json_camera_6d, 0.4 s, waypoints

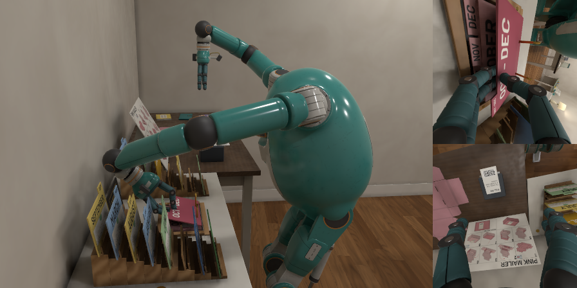R -59 -266 1650, -1 96 28, -2 28 -96, 126, tips 0 -75 146, 12 74 147, -12 74 147. L -136 199 1175, 71 63 30, 69 -71 -13, 0, tips 0 -1 142, 12 -14 150, -12 -13 149. Base. Camera 576, 1 -96 -28
{"right": {"position": [-0.059, -0.266, 1.650], "rotation": [1.000, 0.020, -0.020, -0.025, 0.284, -0.959], "gripper": 0.126, "thumb": [0.000, -0.075, 0.146], "index": [0.012, 0.074, 0.147], "middle": [-0.012, 0.074, 0.147]}, "left": {"position": [-0.136, 0.199, 1.175], "rotation": [-0.132, -0.300, 0.945, 0.690, -0.712, -0.129], "gripper": 0.000, "thumb": [0.000, -0.001, 0.142], "index": [0.012, -0.014, 0.150], "middle": [-0.012, -0.013, 0.149]}, "base": [0.000, 0.000, 0.000]}

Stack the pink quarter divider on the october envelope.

{"right": {"position": [-0.059, -0.266, 1.650], "rotation": [1.000, 0.020, -0.020, -0.025, 0.284, -0.959], "gripper": 0.126, "thumb": [0.000, -0.075, 0.146], "index": [0.012, 0.074, 0.147], "middle": [-0.012, 0.074, 0.147]}, "left": {"position": [-0.136, 0.199, 1.175], "rotation": [-0.132, -0.300, 0.945, 0.691, -0.711, -0.129], "gripper": 0.006, "thumb": [0.000, 0.005, 0.142], "index": [0.012, -0.023, 0.150], "middle": [-0.012, -0.023, 0.149]}, "base": [0.000, 0.000, 0.000]}
